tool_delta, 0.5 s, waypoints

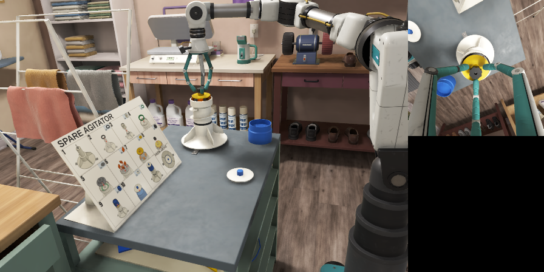R -37 350 1255, -2 100 1, -22 -1 98, 38, tips 0 -26 200, 22 13 199, -22 13 199. Base. Camera 586, -3 41 91, 100 7 0

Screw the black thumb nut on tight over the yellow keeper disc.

R500500500500500384491t500505500i496498500m504498500 B500500500
